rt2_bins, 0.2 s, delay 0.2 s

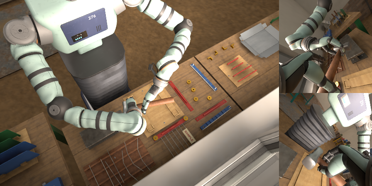R 425 26 173, -11 21 -97, -93 31 17, 12, tips 15 26 104, 19 50 105, 5 51 105. L 461 94 204, 15 -12 -98, -40 90 -17, 81, tips 13 10 103, 18 -89 104, 3 -90 105. Base. Camera 713 -111 1001, -37 22 -90, 52 85 0

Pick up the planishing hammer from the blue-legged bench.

0 128 128 128 128 128 128 255 128 128 128 128 128 128 128 128 128 132 129 112 128 128 128 0 128 128 128 128 128 128 128 128 128 128 128 128
